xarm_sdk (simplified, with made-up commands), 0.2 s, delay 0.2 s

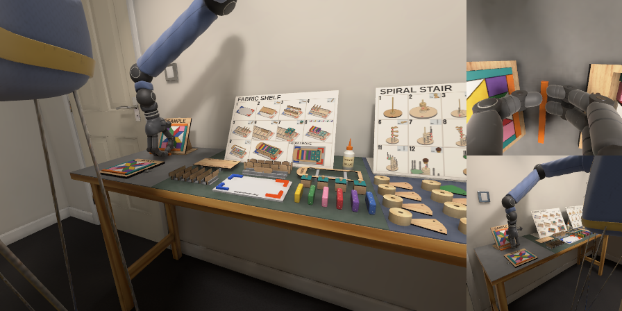R 725 -69 23, 19 -12 -98, -88 43 -22, 5, tips 0 -15 159, 15 13 160, -15 13 160. Camera -227 -426 254, 96 4 -26, 2 -100 -5
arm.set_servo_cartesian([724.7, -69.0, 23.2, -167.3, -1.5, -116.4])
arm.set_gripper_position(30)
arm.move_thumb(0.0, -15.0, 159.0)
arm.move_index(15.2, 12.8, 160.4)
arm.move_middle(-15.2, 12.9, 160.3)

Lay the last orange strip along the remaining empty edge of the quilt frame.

arm.set_servo_cartesian([709.0, -47.6, 46.5, -175.0, -5.5, -77.6])
arm.set_gripper_position(0)
arm.move_thumb(0.0, -9.3, 156.4)
arm.move_index(15.2, 8.7, 158.4)
arm.move_middle(-15.2, 9.7, 158.6)
